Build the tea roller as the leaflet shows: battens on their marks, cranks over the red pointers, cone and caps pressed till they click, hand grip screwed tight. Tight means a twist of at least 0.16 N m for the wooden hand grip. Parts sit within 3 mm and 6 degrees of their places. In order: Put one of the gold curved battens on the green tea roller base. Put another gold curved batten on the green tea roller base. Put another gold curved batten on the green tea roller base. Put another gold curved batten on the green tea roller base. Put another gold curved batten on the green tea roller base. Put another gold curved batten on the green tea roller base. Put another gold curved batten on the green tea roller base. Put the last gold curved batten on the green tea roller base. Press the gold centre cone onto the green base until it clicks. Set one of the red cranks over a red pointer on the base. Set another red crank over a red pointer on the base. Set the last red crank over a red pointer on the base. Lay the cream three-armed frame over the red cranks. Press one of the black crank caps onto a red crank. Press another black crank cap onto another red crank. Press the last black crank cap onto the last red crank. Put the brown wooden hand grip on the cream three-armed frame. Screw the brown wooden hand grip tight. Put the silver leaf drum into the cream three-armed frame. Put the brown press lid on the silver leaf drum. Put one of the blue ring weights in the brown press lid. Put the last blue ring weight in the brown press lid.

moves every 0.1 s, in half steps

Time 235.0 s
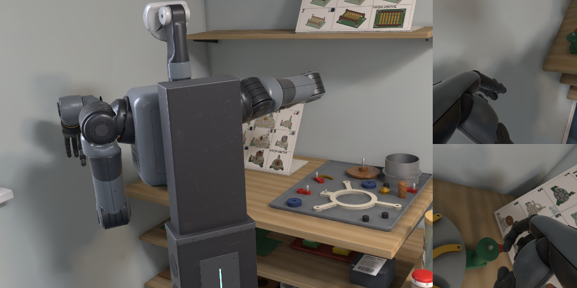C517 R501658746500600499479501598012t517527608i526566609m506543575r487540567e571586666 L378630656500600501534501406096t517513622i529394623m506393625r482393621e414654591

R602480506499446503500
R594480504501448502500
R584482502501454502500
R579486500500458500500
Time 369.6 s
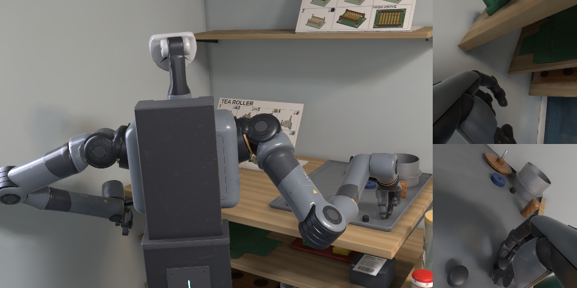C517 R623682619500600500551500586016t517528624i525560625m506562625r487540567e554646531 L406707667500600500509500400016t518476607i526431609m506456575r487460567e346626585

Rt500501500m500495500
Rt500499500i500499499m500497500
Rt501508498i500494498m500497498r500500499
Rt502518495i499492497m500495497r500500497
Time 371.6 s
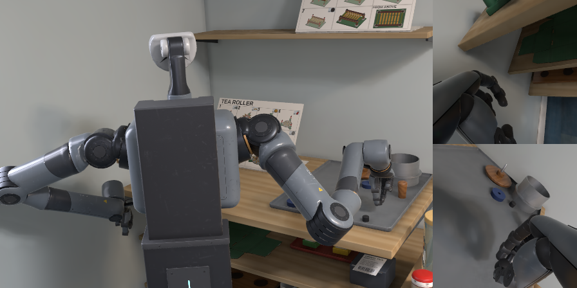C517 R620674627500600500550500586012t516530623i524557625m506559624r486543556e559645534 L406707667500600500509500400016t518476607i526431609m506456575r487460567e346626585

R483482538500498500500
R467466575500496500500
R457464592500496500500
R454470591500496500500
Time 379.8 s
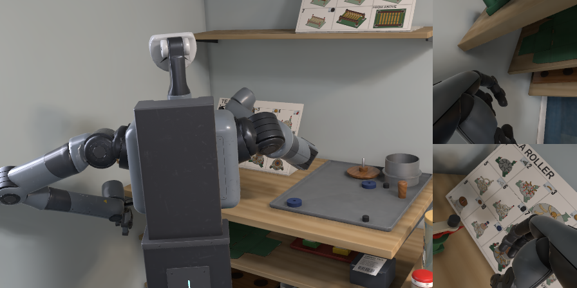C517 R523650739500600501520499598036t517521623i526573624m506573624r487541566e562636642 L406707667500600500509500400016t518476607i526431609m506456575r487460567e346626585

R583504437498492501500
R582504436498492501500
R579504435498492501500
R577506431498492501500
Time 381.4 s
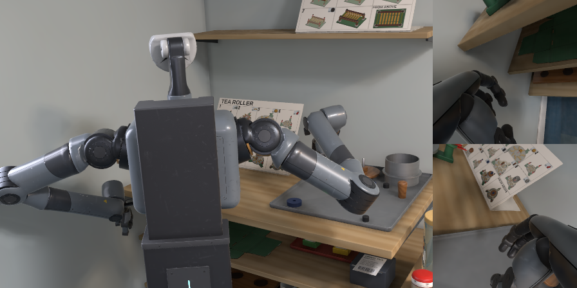C517 R585657673500600501494499600036t517521623i526573624m506573624r487541566e585642566 L406707667500600500509500400016t518476607i526431609m506456575r487460567e346626585

R552516413497492499500
R551516411497490499500
R547516411498490501500
R544518410498492501500
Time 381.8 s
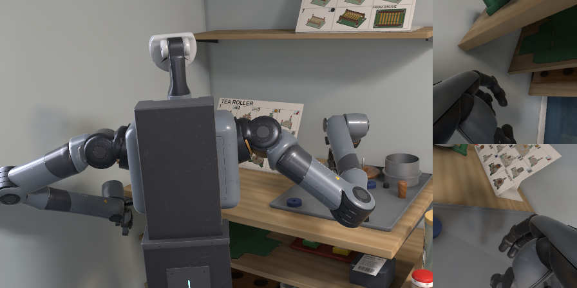C517 R596660653501600500487500599036t517521623i526573624m506573624r487541566e577644550 L406707667500600500509500400016t518476607i526431609m506456575r487460567e346626585

R543522408498492501500
R541522409498490501500
R538524408498490501500
R535526410498490501500
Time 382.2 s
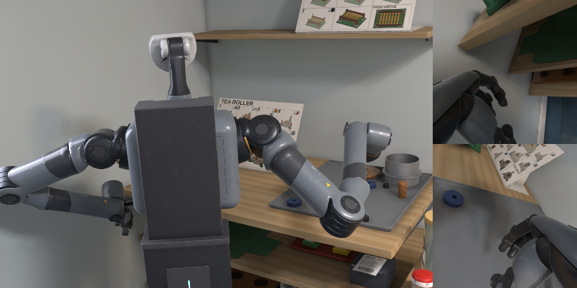C517 R605665633500600500480500598036t517521623i526573624m506573624r487541566e567644539 L406707667500600500509500400016t518476607i526431609m506456575r487460567e346626585

R529528420500492500500
R523530434500494500500
R515528454498496501500
R509524473
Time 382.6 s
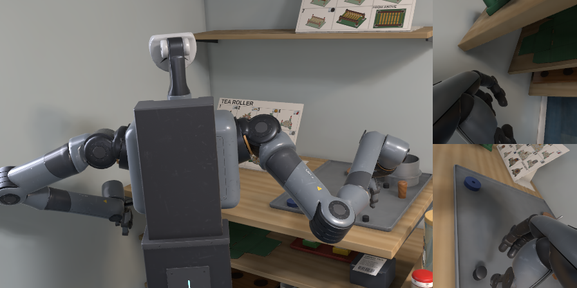C517 R609671618500600500475500597036t517521623i526573624m506573624r487541566e560643533 L406707667500600500509500400016t518476607i526431609m506456575r487460567e346626585

R503516489
R501506497
hold
hold
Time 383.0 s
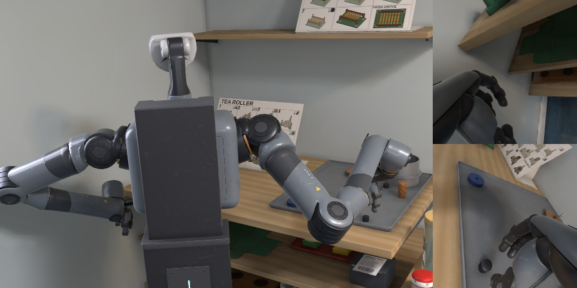C517 R610673617500600500475500597036t517521623i526573624m506573624r487541566e559643532 L406707667500600500509500400016t518476607i526431609m506456575r487460567e346626585

R492506497
R484514495501500497500
R484522495
R488526495500500500500
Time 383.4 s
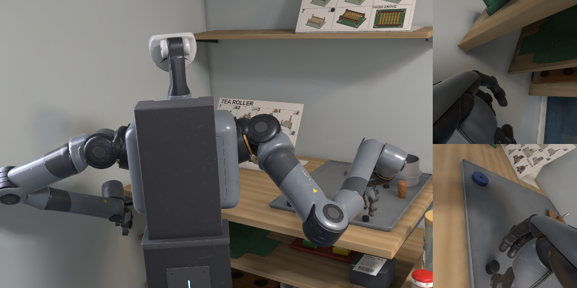C517 R607677616501600500474500597036t517521623i526573624m506573624r487541566e556644531 L406707667500600500509500400016t518476607i526431609m506456575r487460567e346626585

R494528496
R499526498
R500518500
R500514500
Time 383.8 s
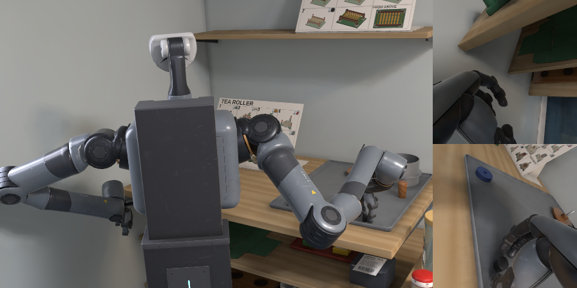C517 R607682615500600500474500597036t517521623i526573624m506573624r487541566e554646531 L406707667500600500509500400016t518476607i526431609m506456575r487460567e346626585

hold
R500502500
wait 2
R500502500
R500504500
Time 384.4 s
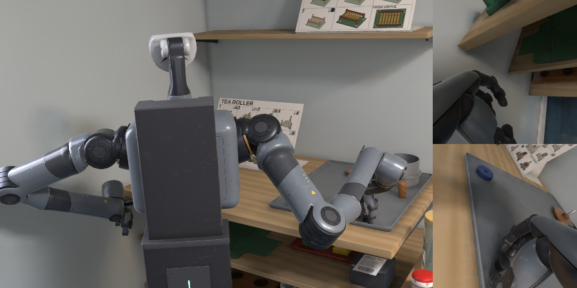C517 R607683615500600500474500597036t517521623i526573624m506573624r487541566e554646531 L406707667500600500509500400016t518476607i526431609m506456575r487460567e346626585

R500504500
Rt500502500i500499500m500499500
Rt500506500i500497500m500497500r500500498
Rt501509499i500496499m500496499r500500497
Rt501508499
R501498502t501505499i500499500m500499500r500500497
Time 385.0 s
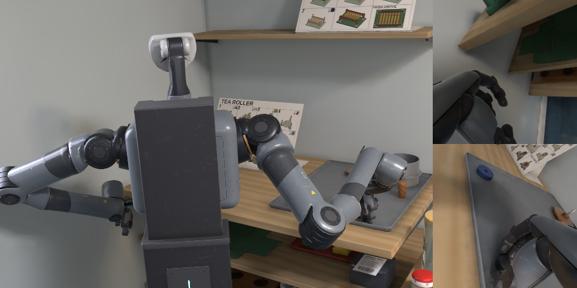C517 R607683615501600500475501597028t517525623i526569624m506569623r487541564e554646531 L406707667500600500509500400016t518476607i526431609m506456575r487460567e346626585

R500492504t500500501m500499501r500499503
Rt499501501i500498501m500497501
R501496502m500496501
Rt500504500i500496500m500495500
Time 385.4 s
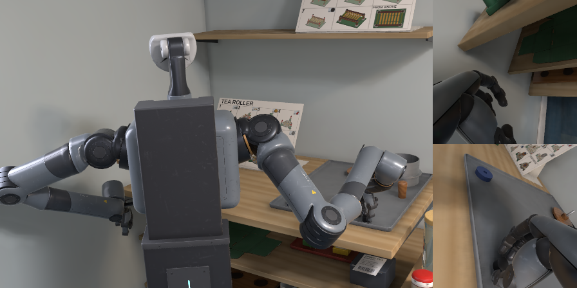C517 R607682616500600500474500597024t517527624i525568625m506567625r487540566e555646531 L406707667500600500509500400016t518476607i526431609m506456575r487460567e346626585

Rt500504500i500495500m500495500
Rt500504500i500495500m500495500
Rt500504500i500496500m500495500
Rt500499500i500495500m500495500
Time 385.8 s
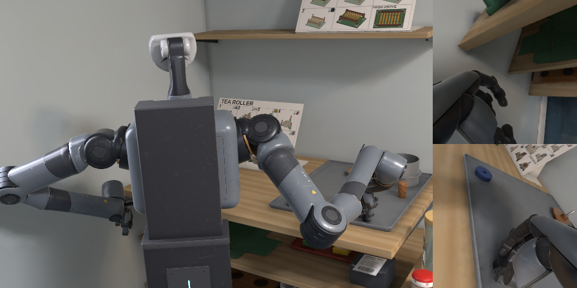C517 R607682616500600500474500597015t517530624i525563625m506561625r487540567e555646531 L406707667500600500509500400016t518476607i526431609m506456575r487460567e346626585

Rt500504499i500498499m500498499
Rt501512496i500495498m500496497r500501498
Rt502521493i499493497m500493496r500500497
Rt503521493i499491497m500492496
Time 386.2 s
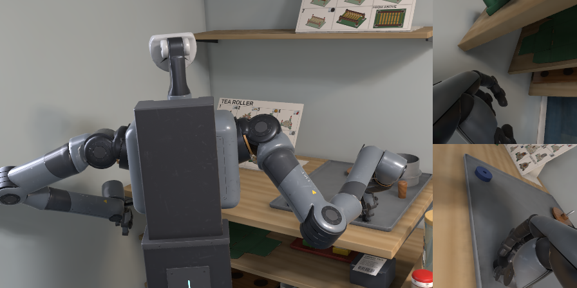C517 R607682616500600500474500597012t517533623i525562624m506560624r487540564e555646531 L406707667500600500509500400016t518476607i526431609m506456575r487460567e346626585

Rr500500497
Ri499490497r500500497
Rt502518494r500500497
Rr500500497
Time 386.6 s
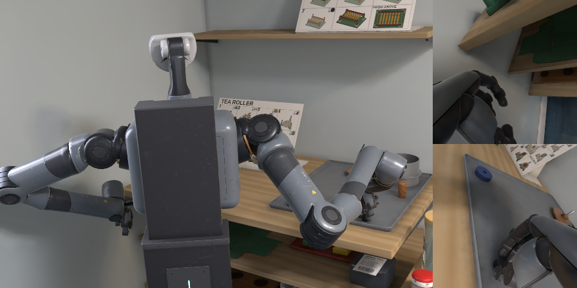C517 R607682616500600500474500597012t517533623i525562624m506560624r487540561e555646531 L406707667500600500509500400016t518476607i526431609m506456575r487460567e346626585

hold
Rr500501497
R500498500
R496488505
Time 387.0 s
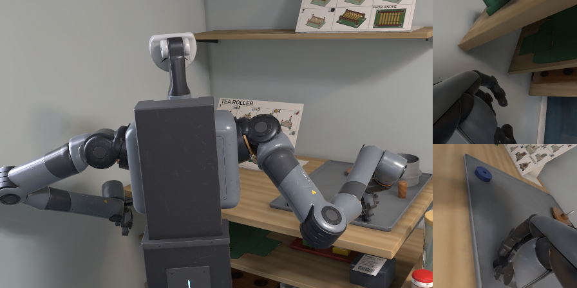C517 R607681616500600500474500597012t517533623i525563624m506560624r487541558e555646531 L406707667500600500509500400016t518476607i526431609m506456575r487460567e346626585

R491474514r500501499
R482462531
R475462547
R482476534
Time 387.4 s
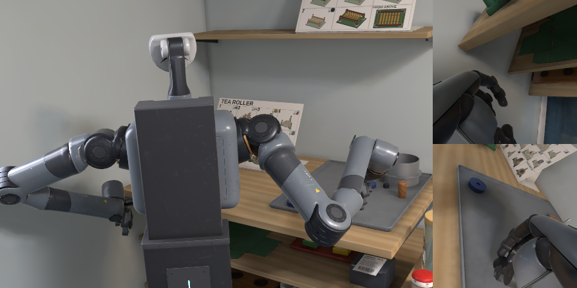C517 R603674623501600500474500597012t517533623i525563624m506560624r487542557e558645533 L406707667500600500509500400016t518476607i526431609m506456575r487460567e346626585

hold
hold
hold
R500500500
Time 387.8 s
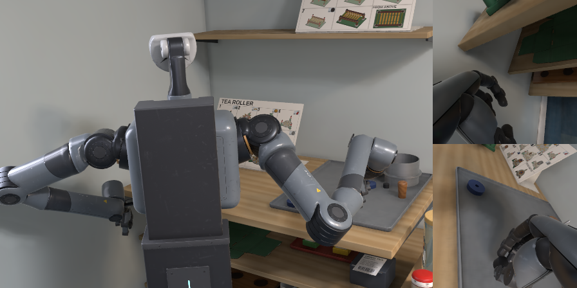C517 R603674624500600500474500597012t517533623i525563624m506560624r487542557e559645533 L406707667500600500509500400016t518476607i526431609m506456575r487460567e346626585

R496498506
R478484536
R459470568
R447466585
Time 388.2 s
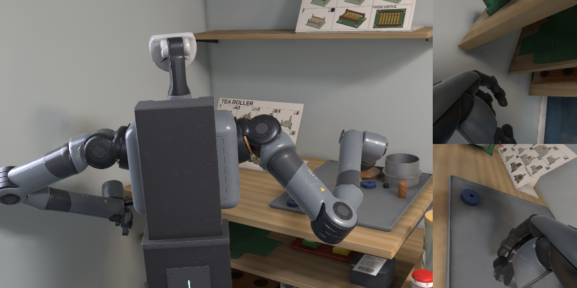C517 R597669634501600500475500597012t517533623i525563624m506560624r487542557e562646536 L406706667500600500509500400016t518476607i526431609m506456575r487460567e346626585

R444470587
R440474585
R437476584
R436478582
